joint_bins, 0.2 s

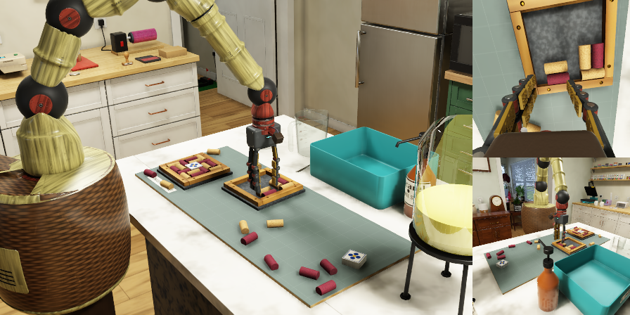R joints 44 26 36 84 0 34 -106, 455 -404 75, 0 0 -100, 89 -46 0, 56. Torso joints 385. Base. Camera -879 -1191 832, 76 51 -40, 54 -84 -5

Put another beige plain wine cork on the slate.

145 126 129 130 129 128 142 108 128 128 128 128
